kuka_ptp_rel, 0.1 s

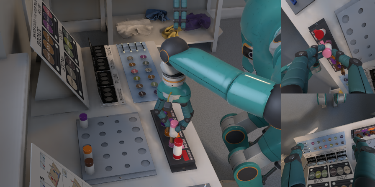R joints 137 55 -65 114 117 -100 4, 385 -49 256, 0 0 -100, 0 100 0, 126, tips 0 -75 146, 12 74 147, -12 74 147. L joints 85 97 -46 124 -80 91 33, 417 318 97, -4 1 -100, 94 -33 -5, 15, tips 0 16 145, 12 -15 147, -12 -17 146. Torso joints 316. Camera 518 1133 816, -1 -80 -60, -100 1 0

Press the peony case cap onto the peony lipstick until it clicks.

R: PTP_REL {A1 -0.14, A2 0.00, A3 -0.07, A4 0.09, A5 -0.10, A6 0.11, A7 0.00}
L: PTP_REL {A1 0.39, A2 0.00, A3 -1.73, A4 0.13, A5 -0.67, A6 -1.11, A7 -0.01}
L: GRIP(0.7)
SET_torso({t1 1.0})
